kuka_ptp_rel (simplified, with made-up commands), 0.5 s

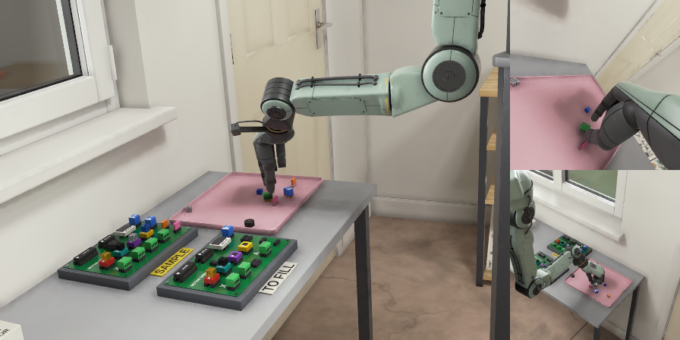R joints -30 -3 91 -36 -70 68, 507 123 51, 3 -2 -100, 85 -52 4, 9, tips 19 36 149, 21 76 151, 8 52 89, -13 48 79. Torso joints 770. Camera -623 1045 576, 75 -58 -32, -64 -77 -9

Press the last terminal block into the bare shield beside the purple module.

PTP_REL {A1 -0.24, A2 1.06, A3 -4.68, A4 -0.89, A5 2.78, A6 2.51}
GRIP(0.8)
SET_thumb({thumb_x 0.3, thumb_y 5.4, thumb_z 0.0})
SET_index({index_x 1.1, index_y -6.9, index_z 0.0})
